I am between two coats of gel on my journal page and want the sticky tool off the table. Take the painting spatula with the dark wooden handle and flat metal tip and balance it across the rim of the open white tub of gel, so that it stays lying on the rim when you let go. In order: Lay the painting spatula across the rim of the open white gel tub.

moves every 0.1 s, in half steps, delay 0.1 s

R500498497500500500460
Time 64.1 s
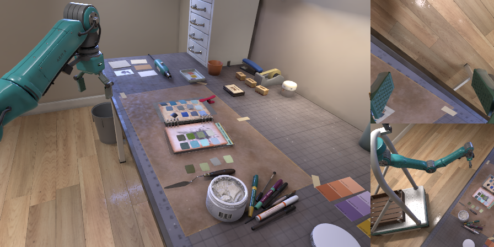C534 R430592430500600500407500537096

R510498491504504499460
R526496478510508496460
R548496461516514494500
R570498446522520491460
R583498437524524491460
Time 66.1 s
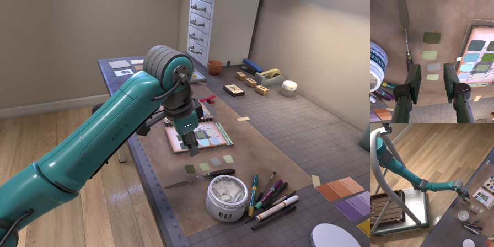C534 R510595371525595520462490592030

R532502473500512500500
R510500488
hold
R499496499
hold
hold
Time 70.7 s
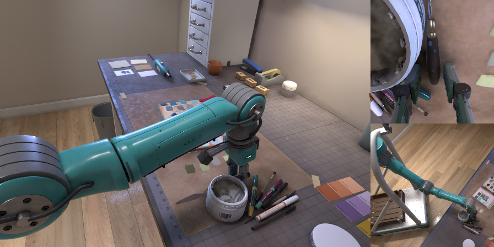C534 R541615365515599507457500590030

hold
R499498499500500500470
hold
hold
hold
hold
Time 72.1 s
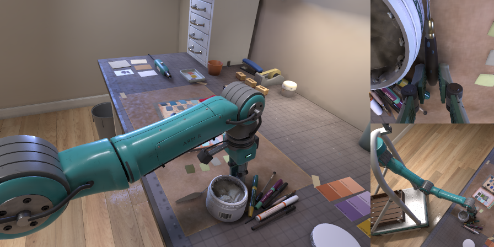C534 R540613365515599507457500590015

R494442505
R493426498500500497500
R493420487503502494500
R493432463505504490500
R494452440506504489500
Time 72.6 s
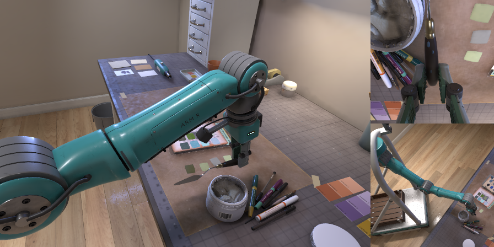C534 R539596364519598509458500591015

R493478433505504490500
R491500437503504492500
R494512452503502492500
R496514469502502493500
R496508484
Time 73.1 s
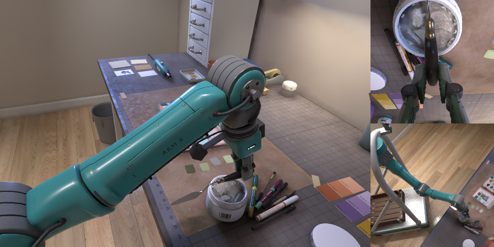C534 R538593349528595512461500592015

hold
R499498499
hold
R499500499
R497508500
R497518500
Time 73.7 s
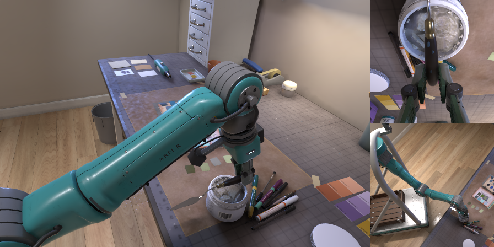C534 R537595348528595512461500592015

R499520501
R500518500
R499510499
R499506499
hold
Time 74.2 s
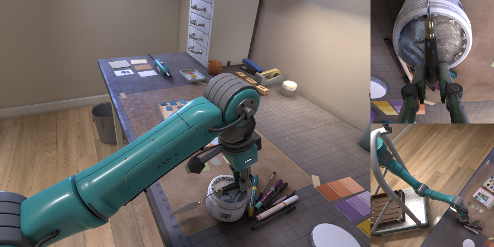C534 R538600349528595512461500592015

hold
hold
R497496497500500500521
hold
R499498499
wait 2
R497496500
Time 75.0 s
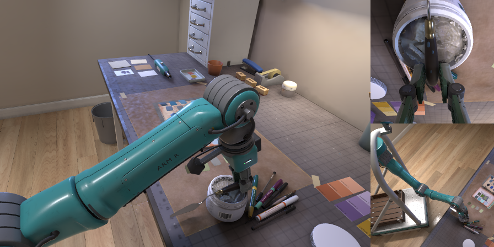C534 R537600349528595512461500592025

hold
hold
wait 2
R499474499
R497450497
R492422497504500499500
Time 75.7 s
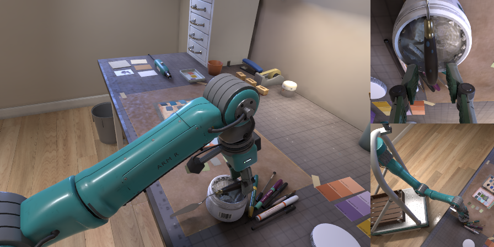C534 R537599349528595511461500592037

R486404494506498497500
R482400492506498497500
R482412492504500499500
R487446495503500500500
R496478498
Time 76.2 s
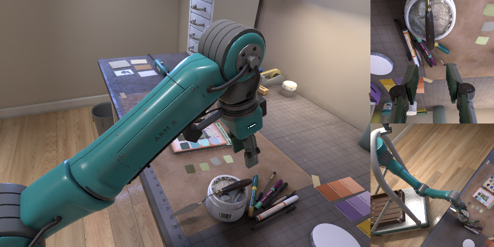C534 R534576347530594516461497592037

hold
hold
hold
hold
hold
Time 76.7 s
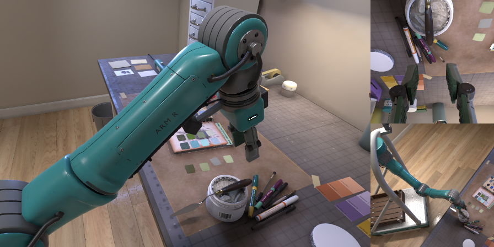C534 R534573347530594516460497592037

hold
hold
hold
hold
hold
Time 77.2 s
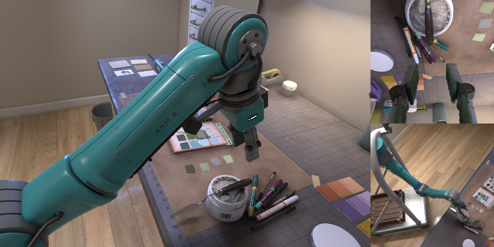C534 R534573347530594516460497592037

done
